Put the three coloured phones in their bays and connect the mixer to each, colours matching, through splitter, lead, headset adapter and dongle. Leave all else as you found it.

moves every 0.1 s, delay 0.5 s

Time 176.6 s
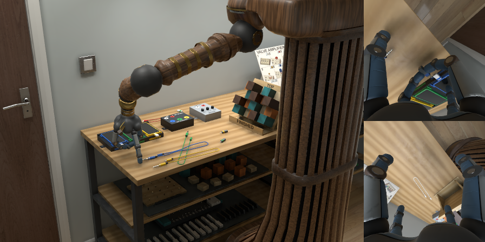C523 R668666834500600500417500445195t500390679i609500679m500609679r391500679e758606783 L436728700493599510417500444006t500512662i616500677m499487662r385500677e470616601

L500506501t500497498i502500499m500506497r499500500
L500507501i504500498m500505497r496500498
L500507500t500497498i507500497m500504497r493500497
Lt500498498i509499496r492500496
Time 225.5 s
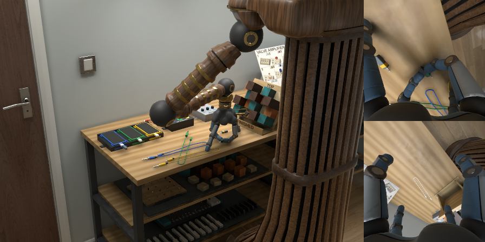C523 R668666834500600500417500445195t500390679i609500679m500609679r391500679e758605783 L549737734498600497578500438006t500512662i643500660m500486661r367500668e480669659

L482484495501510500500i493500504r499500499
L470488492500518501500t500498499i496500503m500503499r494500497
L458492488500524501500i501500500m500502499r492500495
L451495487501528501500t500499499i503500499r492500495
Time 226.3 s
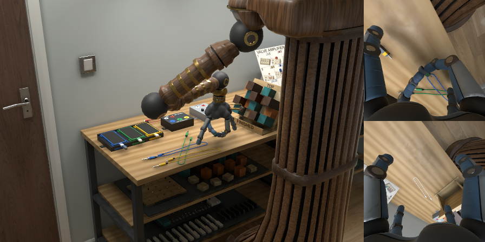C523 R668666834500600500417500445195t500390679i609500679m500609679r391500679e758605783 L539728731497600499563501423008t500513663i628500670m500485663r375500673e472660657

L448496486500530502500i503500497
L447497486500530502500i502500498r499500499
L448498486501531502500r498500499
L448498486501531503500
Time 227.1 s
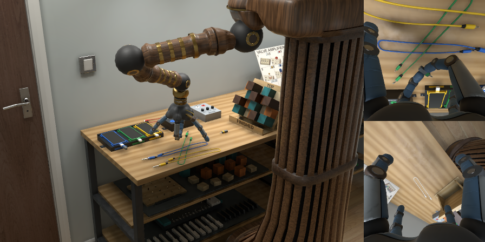C523 R668666834500600500417500445195t500390679i609500679m500609679r391500679e758606783 L492725720495600505475504403009t500514663i636500666m500485663r365500666e452607637

L467505492500519503500e502498492
L479509497500512502500e501512493
L490512500500505501500e501521492
L496512502e501523494
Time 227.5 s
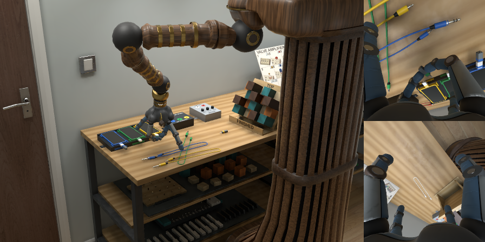C523 R668666834500600500417500445195t500390679i609500679m500609679r391500679e758605783 L468724715493599509434502425009t500514663i636500666m500485663r364500666e452586635

L499509502e501519495
L500506501e502516493
L501502501e503516493
L500501500e503513492
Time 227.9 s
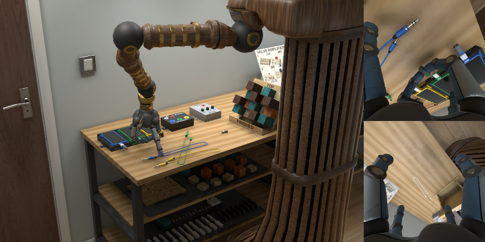C523 R668666834500600500417500445195t500390679i609500679m500609679r391500679e758605783 L455728713494599511417501444009t500514663i636500666m500485663r364500666e453585630

hold
hold
hold
hold
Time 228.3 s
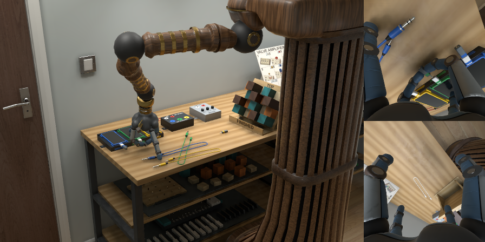C523 R668666834500600500417500445195t500390679i609500679m500609679r391500679e758606783 L455731714493599511417500444009t500514663i636500666m500485663r364500666e454593627

hold
hold
L502499499
hold
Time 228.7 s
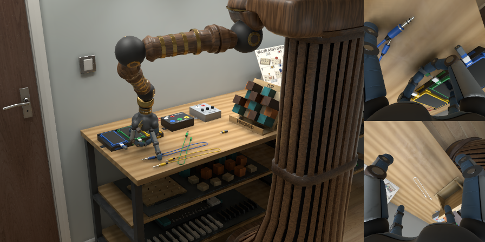C523 R668666834500600500417500445195t500390679i609500679m500609679r391500679e758606783 L454731714493599511417500444009t500514663i636500666m500485663r364500666e455597625

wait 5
L499500500500503500500
L498501500500506500500
L498500500500505500500
hold
L500499500
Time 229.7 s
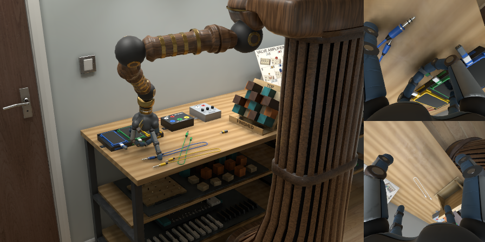C523 R668666834500600500417500445195t500390679i609500679m500609679r391500679e758606783 L455731714493599511417500444009t500514663i636500666m500485663r364500666e455597625

L500500500
hold
hold
hold
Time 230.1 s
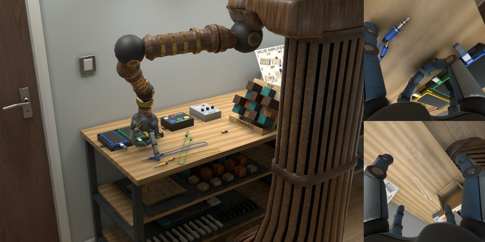C523 R668666834500600500417500445195t500390679i609500679m500609679r391500679e758606783 L454732714494599511414500450009t500514663i636500666m500485663r364500666e454595626

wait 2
L500499499
L499498499
L499499500
hold
L501501501
L501501501
L501500501
L500500501
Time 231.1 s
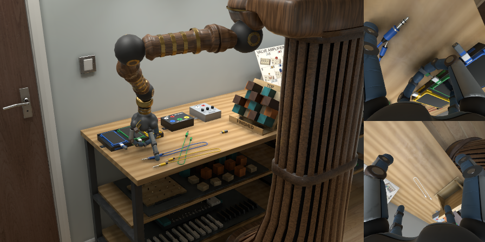C523 R668666834500600500417500445195t500390679i609500679m500609679r391500679e758606783 L453732715494599511414500449009t500514663i636500666m500485663r364500666e454595626

hold
L499499501
L499499501
L499500501
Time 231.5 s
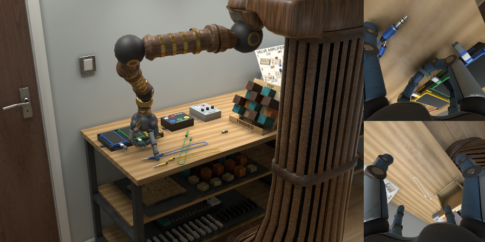C523 R668666834500600500417500445195t500390679i609500679m500609679r391500679e758606783 L453732715494599511414500449009t500514663i636500665m500485663r364500666e454596627

hold
hold
hold
hold
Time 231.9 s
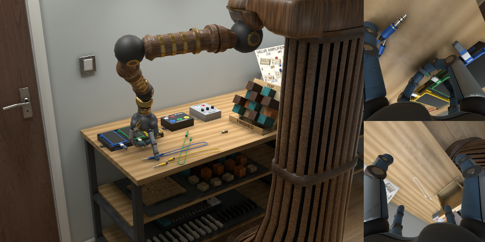C523 R668666834500600500417500445195t500390679i609500679m500609679r391500679e758606783 L453732716494599511414500449009t500514663i636500665m500485663r364500666e454596628

hold
L500499500t500493495m499511491
L500498501501498500500t500485488i497500502m498523480r503500502
L500498501501497500500t500477479i493500505m499533466r505500504
L500499501500497500500t500477478i492500505m498534464r508500505
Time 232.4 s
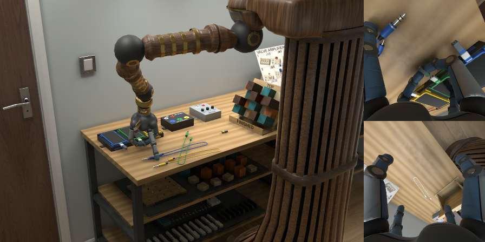C523 R668666834500600500417500445195t500390679i609500679m500609679r391500679e758606783 L453732716494599511414500449009t500514663i636500665m501485663r364500666e454596628

L499499502t500477478i492500505r508500505
L498499503i492500505
L497500504i492500505r508501505
L496500505i492500505r508501505
L495500506
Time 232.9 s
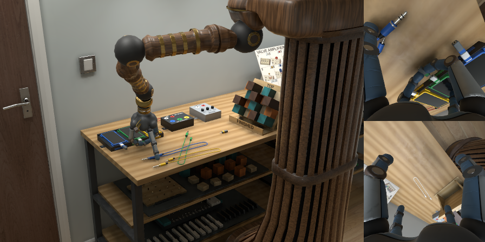C523 R668666834500600500417500445195t500390679i609500679m500609679r391500679e758606783 L453732716494599511415501447006t500512661i634500666m501486661r366500667e454596627

L496501506i491500505r508500505
L495502506
L495502507
L494503508
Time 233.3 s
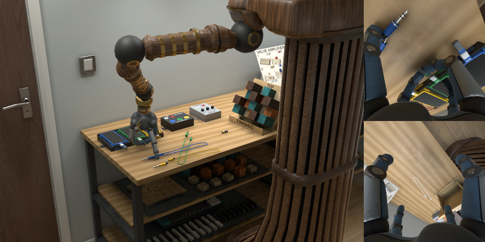C523 R668666834500600500417500445195t500390679i609500679m500609679r391500679e758606783 L453731717494599511416501446006t500512662i629500670m501486661r369499669e454597628

L494503508i491500504m497535464
L493503508
L493504510
L493504510
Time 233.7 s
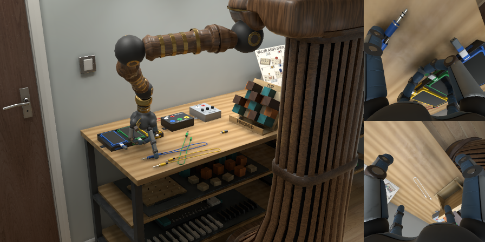C523 R668666834500600500417500444195t500390679i609500679m500609679r391500679e758606783 L452731718493599512416501446006t500512661i627500671m502486661r374500672e454597628

L494504509
Li494500504
hold
hold
